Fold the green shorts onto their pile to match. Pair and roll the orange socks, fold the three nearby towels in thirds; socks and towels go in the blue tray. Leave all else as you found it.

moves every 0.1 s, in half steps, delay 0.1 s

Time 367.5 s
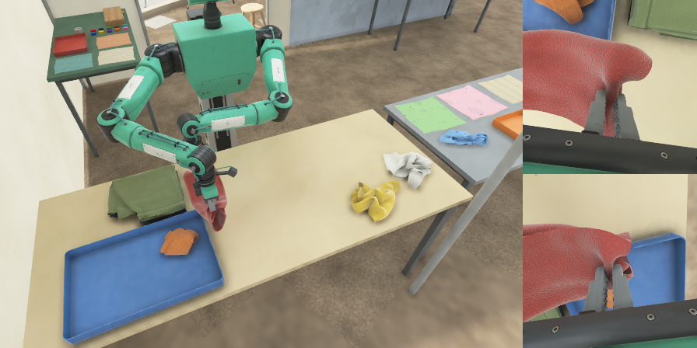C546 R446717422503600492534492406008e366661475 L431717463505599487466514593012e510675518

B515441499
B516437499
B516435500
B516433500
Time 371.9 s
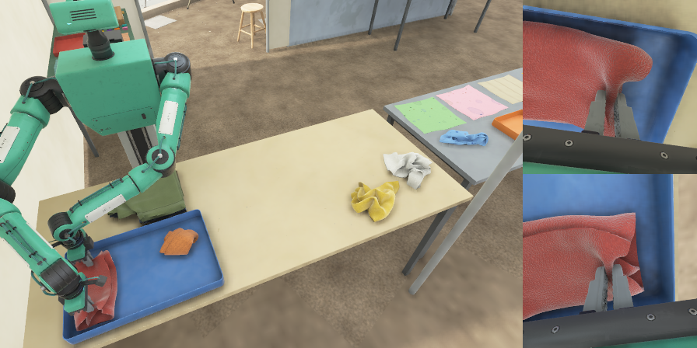C546 R356758356500600499535499406008e287680417 L340759398501600498466503594012e406692463

R503520503501500501500 L501518504503500503500
R500516503 L501514504503500503500
R501510504 L501510504
R500506503 L500506503
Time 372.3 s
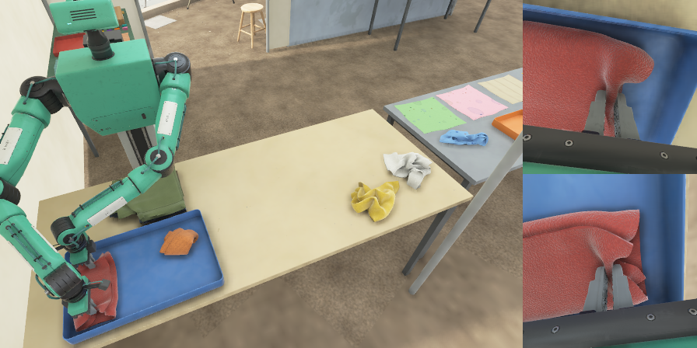C546 R356762356500600499535499406008e289682417 L340762398500600499466501594012e405692464

L501506501
hold
R500500503
hold
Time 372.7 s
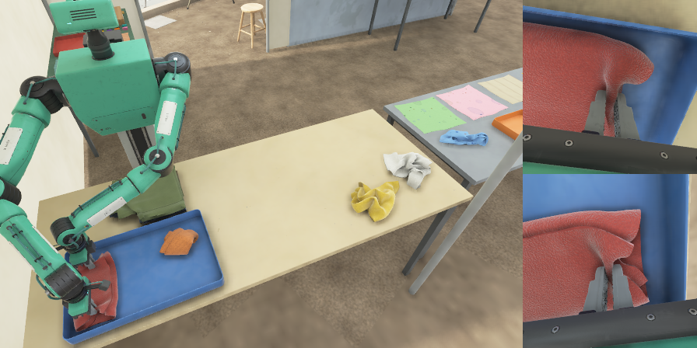C546 R356762356500600499535499406008e289682417 L339762398500600499466501594012e404693464

hold
R501498501
R501498499500500500503 L503504506503498500509
R503498497 L501504507
R503498497500500500510 L501504507500500500510
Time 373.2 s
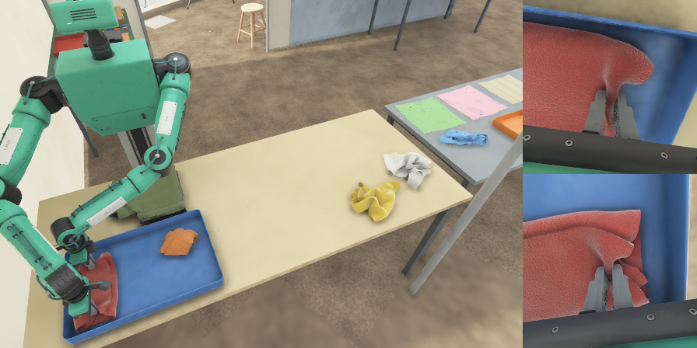C546 R356763356500600499535499406011e290682417 L339763398500600500465500594014e404693464

R504498496 L500502508499500501507
R504498496500500500511 L501500510499500501508
R504498496 L501498510500500500500
R503500494500500500508 L498498510500500500508
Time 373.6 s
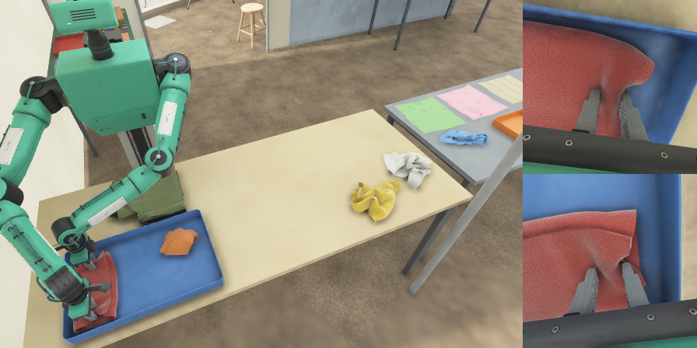C546 R357763354500600500535500406032e292683417 L339763400500600500465500594032e405694464

R503500494 L498498510
R503500497 L498500510
R503498497 L497500508
R501496499500500500504 L498498507500500500504
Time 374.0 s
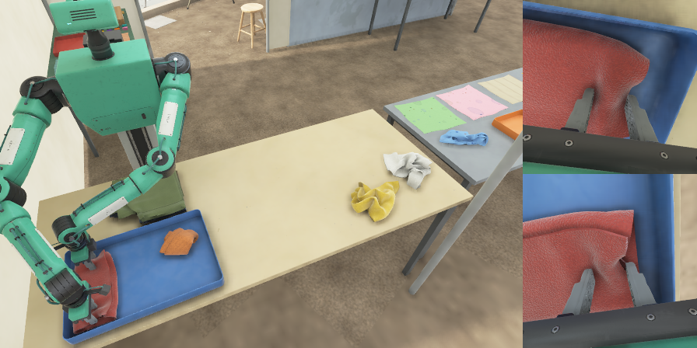C546 R357763353500600500535500406040e294683417 L339763401500600500465500594040e406694464

R501488501 L500488508
R501478504 L501478507
R501462504e494478494 L503460506
R500448506499500501500 L506446506
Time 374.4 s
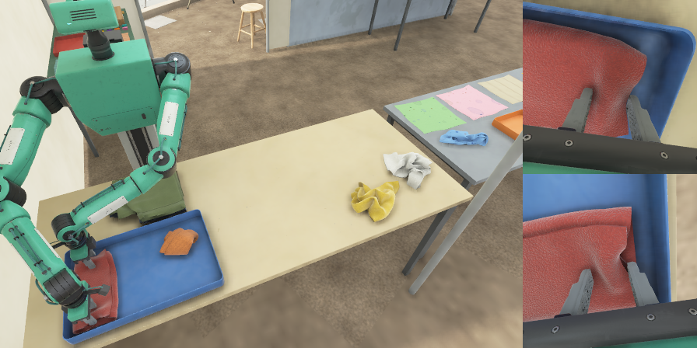C546 R357760353500600500535500406044e292680416 L338761402500600500465500594044e408693464

R497436508499500504500 L511436512501500499500
R496432513497500506500 L518432519
R495422518496500513500 L529422527501500496500e544470488
R491414525494500520500 L542416538502500493500
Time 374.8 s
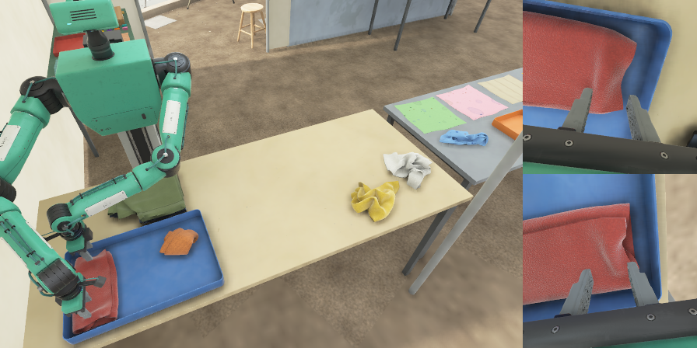C546 R356747354497600498535499406044e288673415 L341747404501600500465500594044e416688461

R492410530491500522500 L549414542503500492500
R491420528491500522500 L547422541504500493500
R491436522493500521500e509458495 L538438533504500493500
R494456517495500515500 L526458525503500494500e528468495
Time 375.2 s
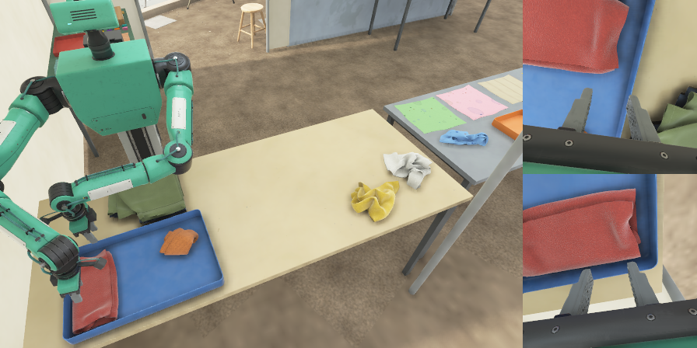C546 R355729360481598492535499406044e286663413 L351729412506600502465501594044e427683460

R498478510 L514478514
L506492506501500499500
hold
hold
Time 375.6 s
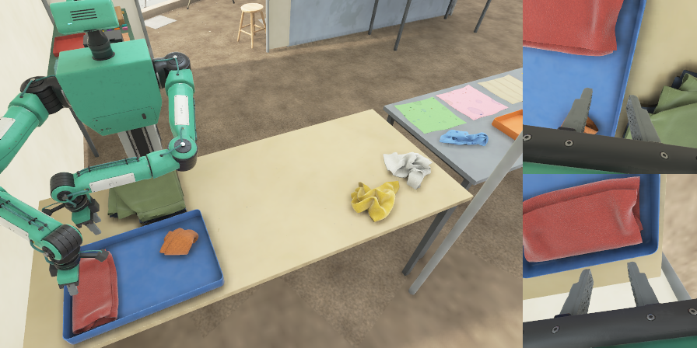C546 R354726361476597491535500406044e287661413 L353726414508600503465500594044e429679459

hold
hold
R501496504
L503498506
hold
